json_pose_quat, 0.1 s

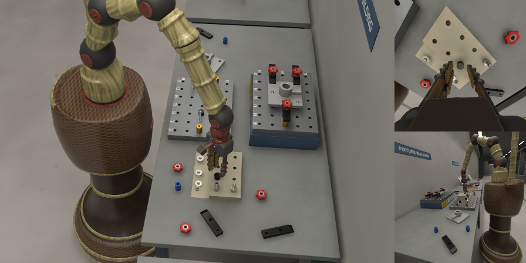R 487 -250 79, 0 0 -100, 71 -71 -1, 37. Base. Camera 494 -1280 1427, -5 67 -74, 100 8 0
{"arm": {"position": [0.487, -0.250, 0.079], "rotation": [0.002, -0.924, -0.382, 0.002], "gripper": 0.037}, "base": [0.000, 0.000, 0.000]}

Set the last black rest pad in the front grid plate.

{"arm": {"position": [0.487, -0.249, 0.072], "rotation": [0.003, -0.924, -0.382, 0.002]}}
